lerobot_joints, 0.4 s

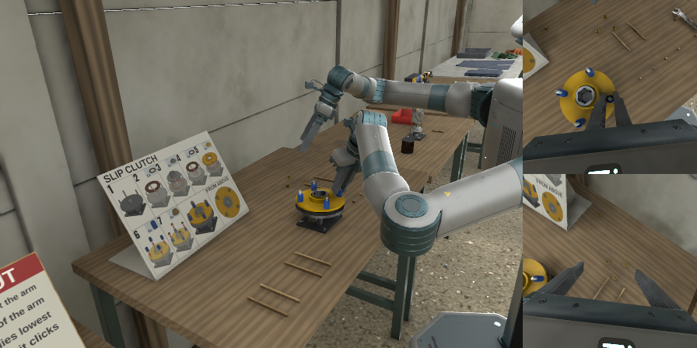R joints 86 47 -69 113 -112 95 61, 674 -256 171, 48 -1 -88, -1 -100 0, 122. L joints 77 28 -69 119 -107 84 29, 562 -13 106, 25 -40 -88, -85 -52 -1, 17. Torso joints 632. Base. Camera 646 1095 628, 13 -91 -39, -99 -11 -5
{"right_j1.pos": 85.7, "right_j2.pos": 47.1, "right_j3.pos": -68.9, "right_j4.pos": 112.8, "right_j5.pos": -112.2, "right_j6.pos": 94.6, "right_j7.pos": 61.3, "right_grip.pos": 96, "left_j1.pos": 77.3, "left_j2.pos": 27.5, "left_j3.pos": -69.3, "left_j4.pos": 119.4, "left_j5.pos": -107.4, "left_j6.pos": 83.9, "left_j7.pos": 29.4, "left_grip.pos": 13, "t1.pos": 632.2, "forward.pos": 0.0, "left.pos": 0.0, "turn_left.pos": 0.0}

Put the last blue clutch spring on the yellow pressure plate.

{"right_j1.pos": 85.4, "right_j2.pos": 47.0, "right_j3.pos": -69.0, "right_j4.pos": 111.8, "right_j5.pos": -112.4, "right_j6.pos": 93.6, "right_j7.pos": 59.7, "right_grip.pos": 96, "left_j1.pos": 78.0, "left_j2.pos": 27.2, "left_j3.pos": -69.0, "left_j4.pos": 119.6, "left_j5.pos": -107.3, "left_j6.pos": 84.7, "left_j7.pos": 31.0, "left_grip.pos": 22, "t1.pos": 632.2, "forward.pos": 0.1, "left.pos": 0.2, "turn_left.pos": 0.0}
